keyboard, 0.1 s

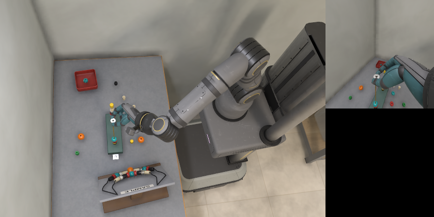R -56 940 384, -65 74 -15, -22 0 98, 5, tips 13 27 104, 14 51 105, 6 38 53. Base. Camera 1959, 10 90 42, 99 -11 0

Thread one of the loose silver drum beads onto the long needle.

> x5
